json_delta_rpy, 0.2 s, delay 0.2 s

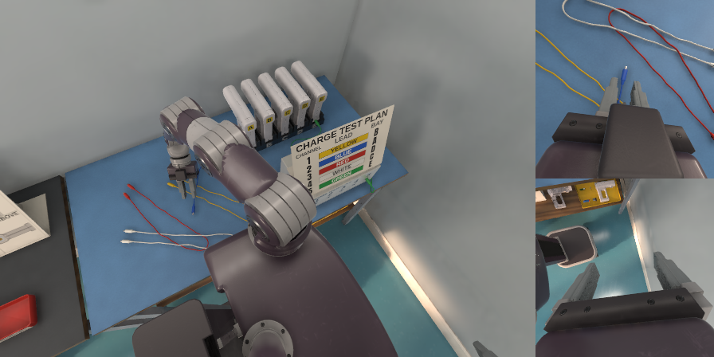R 301 -166 452, 32 29 -90, 95 -11 30, 94. L -120 524 71, -21 -56 -80, -93 37 -1, 26. Base. Head 63 63. Camera -32 59 935, 21 40 -89, 89 -45 0

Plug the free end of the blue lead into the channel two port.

{"left": {"position": {"x": -2.7, "y": -8.1, "z": -16.5}, "rotation": {"roll": 0.3, "pitch": -0.2, "yaw": -1.4}}}
